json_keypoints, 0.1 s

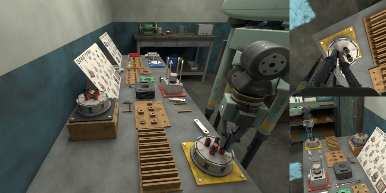R 531 66 107, 1 -1 -100, 50 -87 1, 5. Base. Camera 903 116 431, -58 -64 -51, -75 67 1
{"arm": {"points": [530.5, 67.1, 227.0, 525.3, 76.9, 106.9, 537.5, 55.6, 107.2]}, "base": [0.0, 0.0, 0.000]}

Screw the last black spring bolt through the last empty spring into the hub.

{"arm": {"points": [529.9, 66.3, 224.0, 530.3, 76.1, 104.0, 530.6, 56.1, 104.1]}, "base": [-0.1, 0.0, 0.000]}
